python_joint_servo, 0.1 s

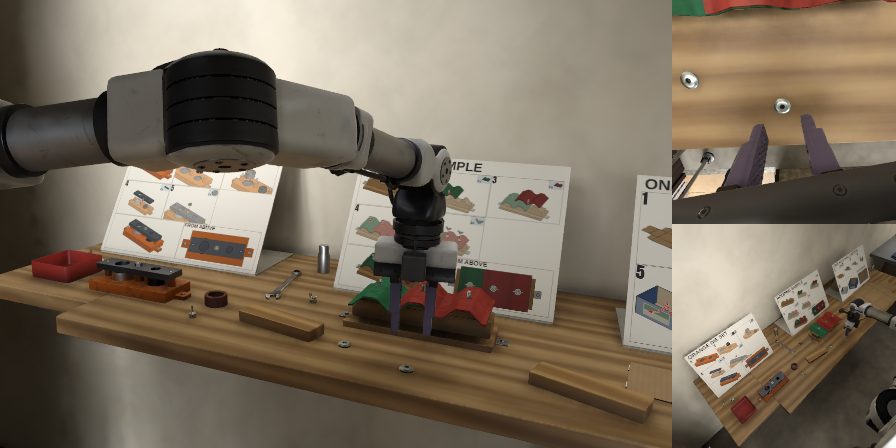R joints 80 101 -106 82 -76 77 -20, 687 -379 73, -1 0 -100, 33 -94 -1, 34. Torso joints 670. Base. Camera -45 -685 396, 84 50 -22, 52 -86 3
arm.servo_j([1.390, 1.771, -1.844, 1.438, -1.325, 1.338, -0.351])
arm.gripper.move(0.034)
torso.move(0.670)
base.move(0.000, 0.000, 0.000)

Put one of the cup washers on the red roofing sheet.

arm.servo_j([1.381, 1.726, -1.874, 1.433, -1.364, 1.302, -0.420])
